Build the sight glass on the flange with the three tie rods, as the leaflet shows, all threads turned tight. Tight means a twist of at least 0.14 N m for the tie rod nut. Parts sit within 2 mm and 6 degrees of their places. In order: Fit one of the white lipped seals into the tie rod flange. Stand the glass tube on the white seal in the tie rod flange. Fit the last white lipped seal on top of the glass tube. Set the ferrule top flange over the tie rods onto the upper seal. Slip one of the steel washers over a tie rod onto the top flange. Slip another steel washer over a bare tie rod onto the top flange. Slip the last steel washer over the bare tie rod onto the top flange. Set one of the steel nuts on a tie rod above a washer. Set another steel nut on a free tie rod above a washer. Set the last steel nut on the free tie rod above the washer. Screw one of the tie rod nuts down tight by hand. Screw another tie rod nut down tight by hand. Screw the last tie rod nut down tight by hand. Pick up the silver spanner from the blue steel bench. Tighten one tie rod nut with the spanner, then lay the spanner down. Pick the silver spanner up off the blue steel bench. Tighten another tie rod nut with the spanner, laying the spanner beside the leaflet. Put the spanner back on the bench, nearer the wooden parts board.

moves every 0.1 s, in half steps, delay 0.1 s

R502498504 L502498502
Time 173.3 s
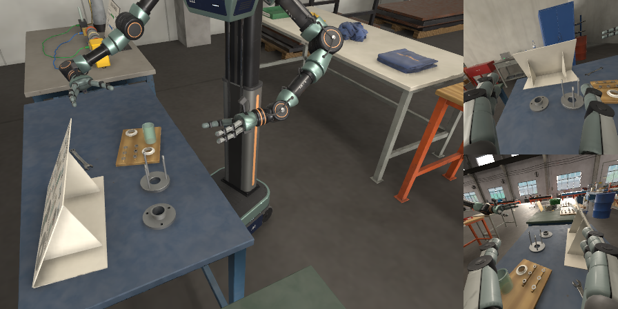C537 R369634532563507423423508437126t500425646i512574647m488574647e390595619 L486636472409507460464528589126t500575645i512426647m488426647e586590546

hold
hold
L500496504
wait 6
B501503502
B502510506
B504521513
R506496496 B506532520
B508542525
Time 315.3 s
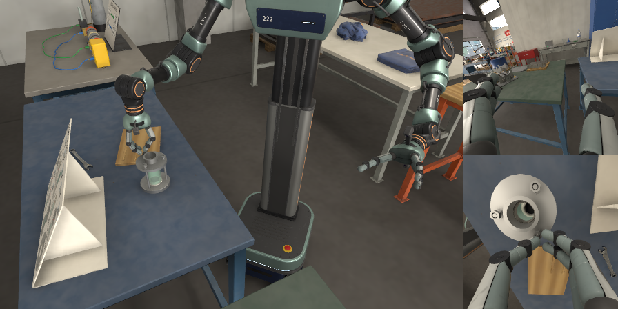C537 R422664486499600499401499484003t500490645i512510647m488510646e457609558 L607636419430507429433528569126t500575645i512426647m488426647e672590524

R510510505502540498500t500479506
R500492500500482500500t500507497i500500499
R498492498498430500500t500524491
R496492500498400500500t500527491
R496494502500388500500t500514495
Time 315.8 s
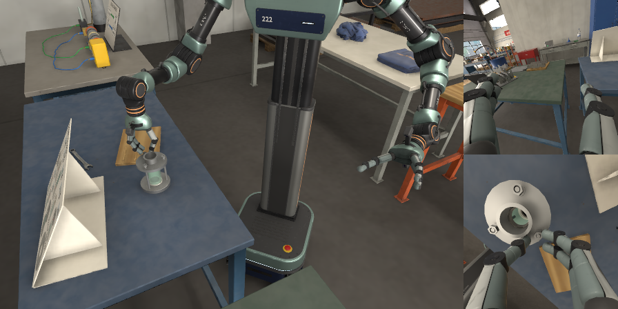C537 R423665486500600500400500501013t500480648i512510646m488510646e457609558 L607636419430507429433528569126t500575645i512426647m488426647e672590524

R496492502500392502500t500501500
R496494502500432502500t500496502
R498498502500476500500
hold
hold
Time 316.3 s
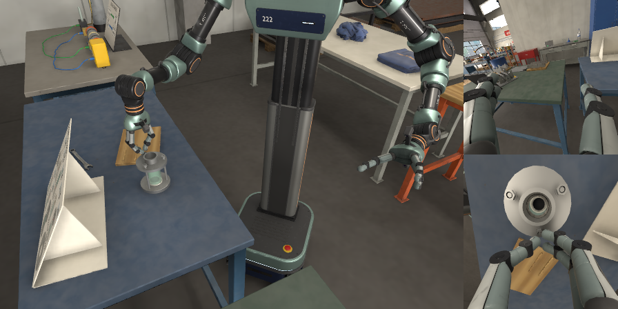C537 R422664486500600500424500435002t500490645i512510646m488510646e457609558 L607636419430507429433528569126t500575645i512426647m488426647e672590524

hold
R500510500500468500500
R502520496500450500500
R504514498500502500500
R506508502500572500500i500499501
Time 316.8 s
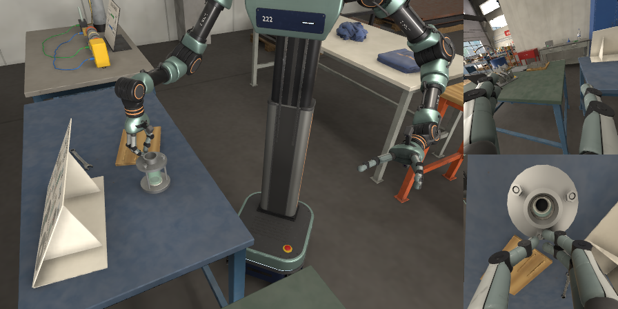C537 R422665486500600500438500422004t500489646i512510646m488510646e457609557 L607636419430507429433528569126t500575645i512426647m488426647e672590524

R506504504500608500500t500503499i500497501
R506502502500616500500t500504498i500495500
R506500502498618500500t500506497i500493499
R506500502498616500500t500508497i500492498
R504494500500572500500t500509497i500492497
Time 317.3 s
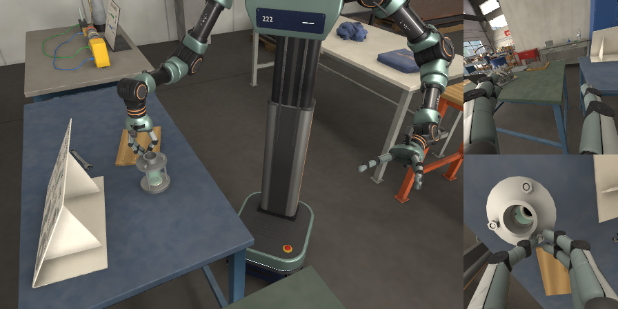C537 R424666486500600499400500507006t500488646i512511648m488510646e458609558 L607636419430507429433528569126t500575645i512426647m488426647e672590524

R500488500500510500500
R496486500500452500500
R494492504500412500500
R494498504500390500500t500494502i500504500
R494498502500386500500t500490503i500507500
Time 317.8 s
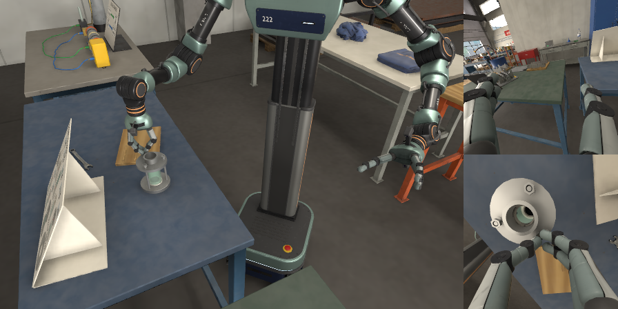C537 R423664486500600500402500482000t500493644i512507647m488510646e458609558 L607636419430507429433528569126t500575645i512426647m488426647e672590524

R496504500500392500500t500489503i500509500
R498512498500408500500t500497500i500503500
R500514500500458500500t500503499i500498500
R502506502500538500500t500505499
R504502504500594500500t500506499
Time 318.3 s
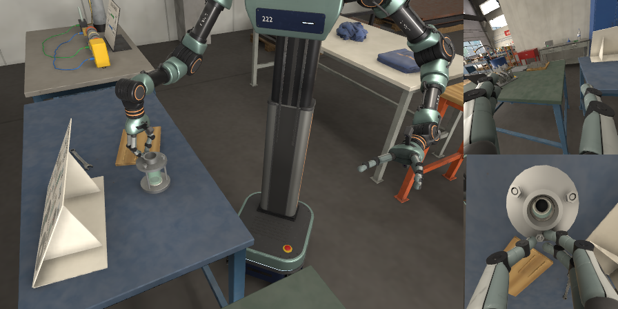C537 R422666486500600500434500425008t500486646i512512646m488510646e458609557 L607636419430507429433528569126t500575645i512426647m488426647e672590524

R506502504500614500500t500508498i500497500
R506500502500616500500t500509498i500495500
R504500500500618500500t500510497i500493499
R502498500500596502500t500510496i500491498
R500490502500542502500t500511495i500489497
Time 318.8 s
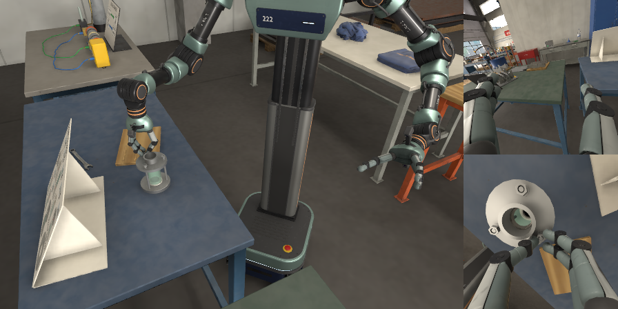C537 R424666486500600500401500516005t500489646i512512648m488510646e458609557 L607636419430507429433528569126t500575645i512426647m488426647e672590524

R496486502498482500500t500511494i500488495
R494488502498430500500
R494496504500400500500t500494502i500502500
R494498504500386500500t500491503i500505500
R494500502500386500500t500487504i500508500
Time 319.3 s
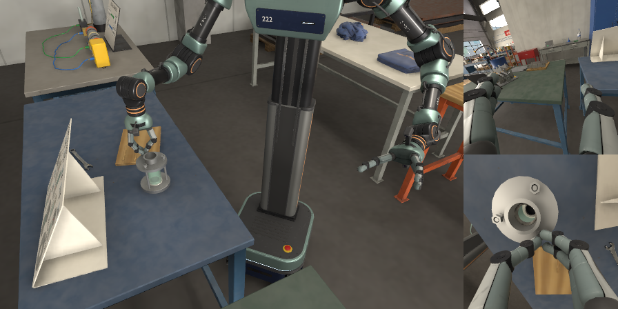C537 R423664486500600500404500472000t500492644i512507646m488510646e458609558 L607636419430507429433528569126t500575645i512426647m488426647e672590524

R496508500500400502500t500496501i500503500
R498514498500426502500t500502499i500499500
R502510500500496500500t500506498
R504502504500570500500t500506498i500496500
R504502504500608500500t500508498i500495500
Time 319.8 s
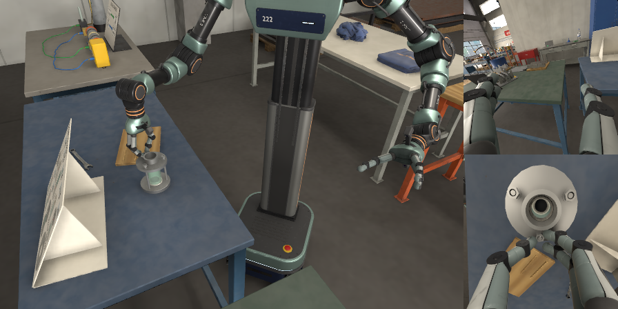C537 R423666486500600500428500431008t500486646i512512647m488510646e458609557 L607636419430507429433528569126t500575645i512426647m488426647e672590524

R504502504500616500500t500510497i500493499
R506500502498618500500t500512497i500492499
R506500502500614500500t500514495i500491497
R502496502500574500500t500514495i500490496
R498488502500512500500t500514494i500488494
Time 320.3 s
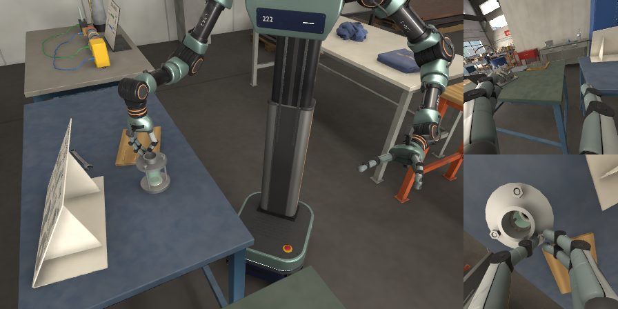C537 R424666486500600500401500516005t500489646i512512648m488510646e459610558 L607636419430507429433528569126t500575645i512426647m488426647e672590524

R494486502500454500500t500512493
R492492503500412500500
R492498503500392500500t500491501i500502500
R492498501500386500500t500487503i500504501
R494502500500392500500t500483504i500506501
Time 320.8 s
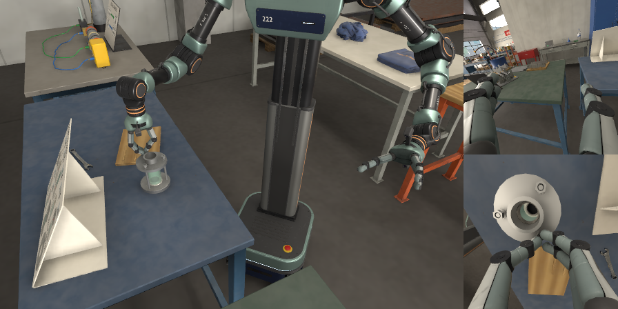C537 R423665486500600500407500462000t500492644i512508646m488510646e458609558 L607636419430507429433528569126t500575645i512426647m488426647e672590524

R496510500498406500500t500496502i500503501
R500512500498458500500t500504499i500499500
R502506504500538500500t500508499
R506504504500594500500t500511497i500495499
R506502504500612500500t500513497i500494499
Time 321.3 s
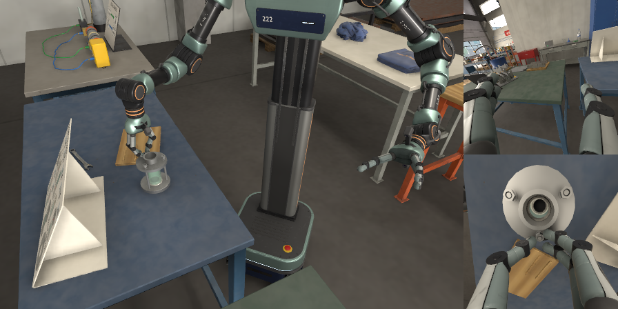C537 R423666486500600500422500438008t500486646i512512647m488510646e458609557 L607636419430507429433528569126t500575645i512426647m488426647e672590524

R506502502500616500500t500515496i500492498
R504500502500616500500t500514495i500491497
R502498500500598500500t500514494i500489496
R498492500500542500500t500512494i500487495
R496486502500480500500t500511493i500485494
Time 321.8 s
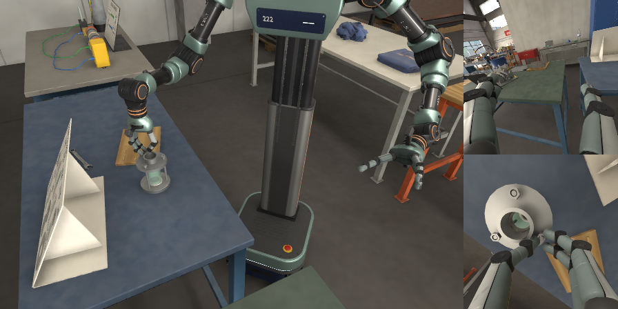C537 R424666486500600500403500526004t500490646i512512648m488510646e459610558 L607636419430507429433528569126t500575645i512426647m488426647e672590524

R492488503500430502500t500510493i500483492
R494496504500400502500t500503495i500487492
R494494502500390500500
R496492500500392500500
R500494502500432500500t500495504i500505502
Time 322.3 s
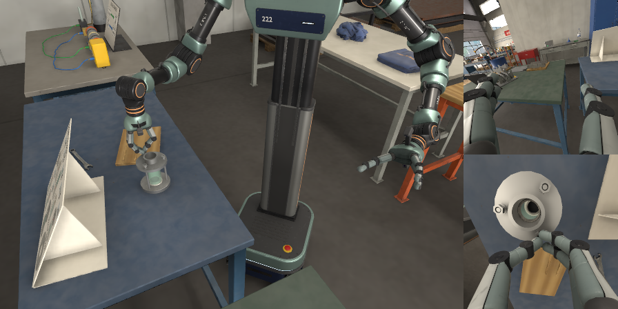C537 R423664486500600500412500453000t500495640i512502643m488510646e458609558 L607636419430507429433528569126t500575645i512426647m488426647e672590524

R500496502500476500500
Ri500507504
hold
hold
R500510500500466500500
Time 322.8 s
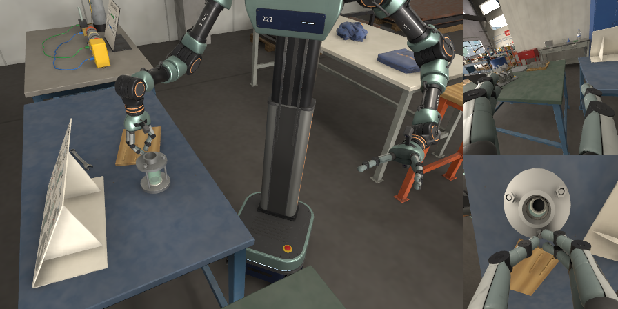C537 R423664486500600500423500436003t500489645i512510647m488510646e457609557 L607636419430507429433528569126t500575645i512426647m488426647e672590524

R500518500500446500500
R502514502498500500500
R504508506498572500500t500500501
R504506506500608500500
R504506504500616498500t500501501i500498499
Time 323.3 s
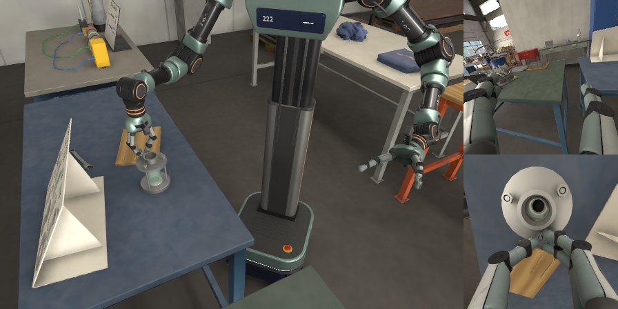C537 R423666486500600499422499438004t500489645i512511647m488510646e458609557 L607636419430507429433528569126t500575645i512426647m488426647e672590524

R506504502500618498500i500496498
R506502502500614500500t500505499i500495498
R504494502500572500500t500506498i500494498
R500488502500510500500
R496488502500452500500
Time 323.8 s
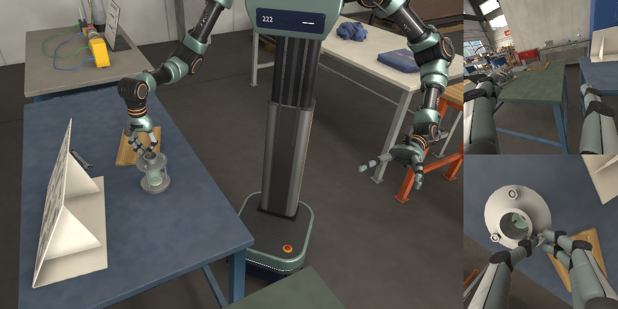C537 R424665486500600500403500525005t500488647i512511647m488510646e458610558 L607636419430507429433528569126t500575645i512426647m488426647e672590524

R494492502500412500500t500500499i500500501
R494496502500390500500t500497499i500503501
R496498502500386500500t500496500
R496504500500392500500t500499500i500502500
R498512498500404500500t500500501
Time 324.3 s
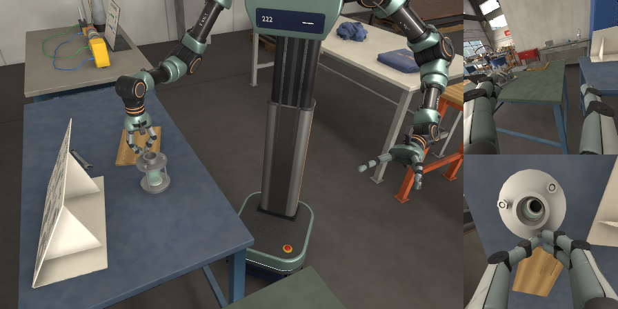C537 R423664486500600500412500453004t500489645i512510647m488510646e457609558 L607636419430507429433528569126t500575645i512426647m488426647e672590524

R500514500498460500500i500499500
R502508504498540500500
R504504504500594500500t500502500i500497499
R504502504500612500500t500505499i500495498
R506502504500616500500t500506499i500493498
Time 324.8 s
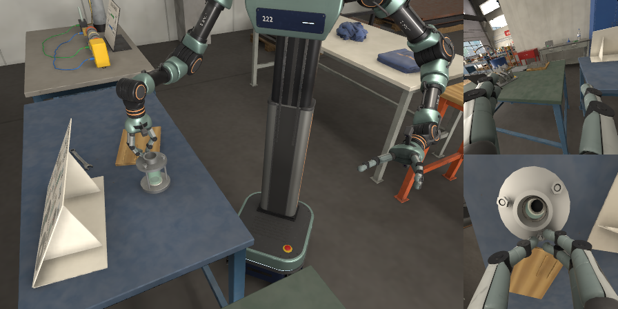C537 R423666486500600500410500456006t500487646i512511647m488510646e458609557 L607636419430507429433528569126t500575645i512426647m488426647e672590524

R506500502500616500500t500508498i500492498
R504498500500600500500t500509497i500491497
R500492502500542500500
R498486502500480500500
R494488502500430500500
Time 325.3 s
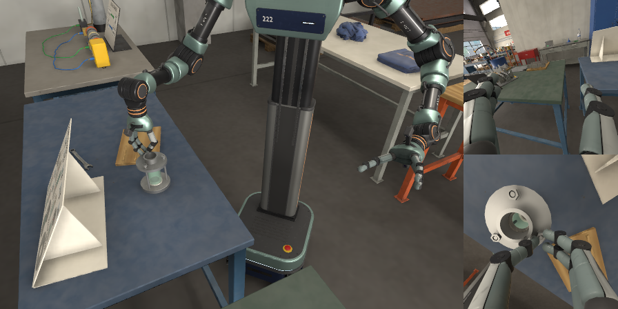C537 R424666486500600500403500525004t500489646i512511648m488510646e458610558 L607636419430507429433528569126t500575645i512426647m488426647e672590524

R494496502500398500500t500495500i500502500
R496498502500388500500t500491501i500505500
R496500500500388500500t500487501i500507501
R496508500500400500500t500496501i500503501
R498514500498426500500t500502500i500499500
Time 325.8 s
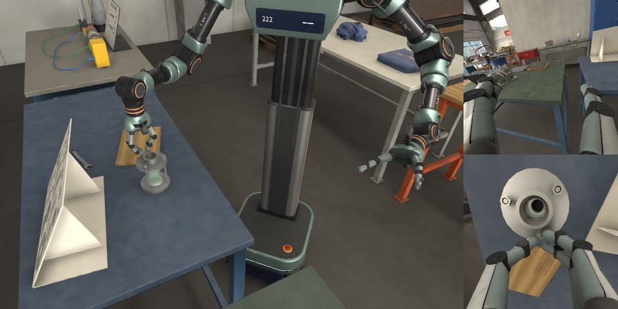C537 R423664486500600500417500444008t500486645i512511646m488510646e457609557 L607636419430507429433528569126t500575645i512426647m488426647e672590524

R500510502498498500500t500506500
R504502504500572500500
R506502504500606500500t500506500i500497500
R506502504500616500500t500507499i500495500
R506500502500614500500t500508498i500493499
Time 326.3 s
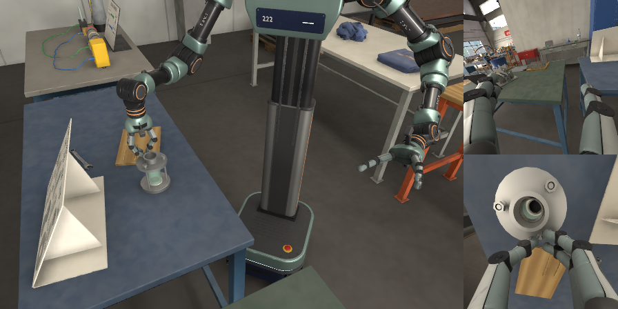C537 R423666486500600500406500465006t500488646i512512647m488510646e458609557 L607636419430507429433528569126t500575645i512426647m488426647e672590524

R504500500500614500500t500509497i500491498
R502496502500570500500t500509496i500489496
R498488502500510500500t500509494i500488494
R496486502500452500500i500487493
R494492502500410500500
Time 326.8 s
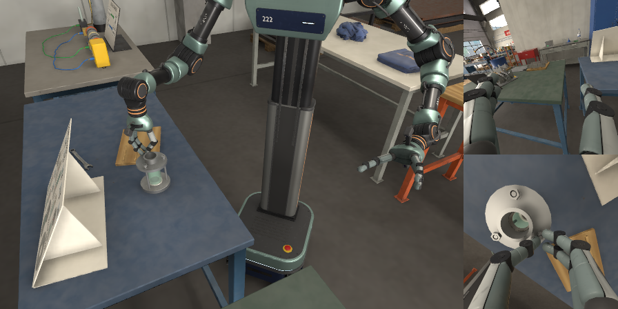C537 R424665486500600500402500519000t500493644i512508646m488510646e458609558 L607636419430507429433528569126t500575645i512426647m488426647e672590524

R496498502500390500500t500493503i500504501
R496498502500386500500t500490505i500508503
R496504500500394500500t500492504i500506502
R496512500500406500500t500498501i500504501
R498514500498460500500t500501500i500500501
